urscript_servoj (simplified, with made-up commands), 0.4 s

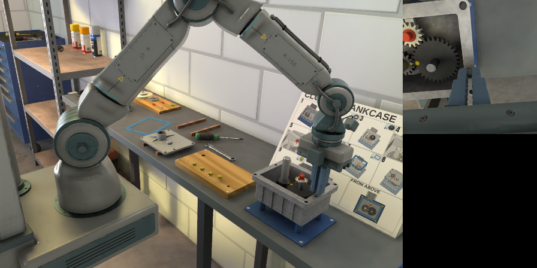R joints 25 36 -23 95 17 52 -53, 463 -361 140, 0 0 -100, -4 -100 0, 6. Torso joints 554. Base. Camera -214 -694 582, 61 68 -40, 75 -66 2
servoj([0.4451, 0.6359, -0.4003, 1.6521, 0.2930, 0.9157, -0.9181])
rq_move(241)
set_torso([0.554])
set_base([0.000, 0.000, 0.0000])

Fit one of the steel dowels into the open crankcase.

servoj([0.4523, 0.6583, -0.3913, 1.6557, 0.3017, 0.8914, -0.9241])
rq_move(255)
set_base([0.000, 0.000, -0.0004])
